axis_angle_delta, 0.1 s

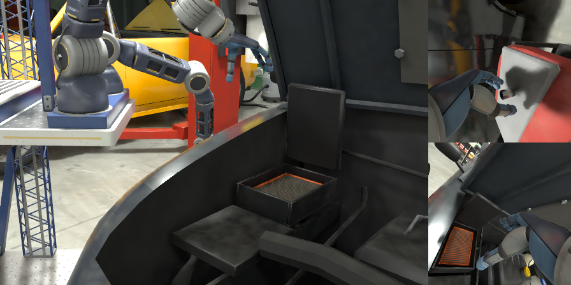R 650 -300 1038, 22 16 -96, 92 29 26, 81, tips 13 -10 103, 18 89 104, 3 90 105, -11 90 102. L 702 375 479, 40 40 -82, -65 76 5, 50, tips 12 -9 105, 20 -73 106, 6 -71 106, -8 -34 52. Camera 516 -1355 1182, 5 95 -29, 100 -4 3

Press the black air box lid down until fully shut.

right position: 3.9 1.1 -1.3; rotation: 0.36 -0.73 0.59 11.0
left position: 0.0 0.1 1.9; gripper: 8.1; thumb: 0.0 1.9 -0.1; index: 0.0 -1.6 -0.2; middle: 0.0 -1.8 -0.1; ring: 0.0 0.0 0.3
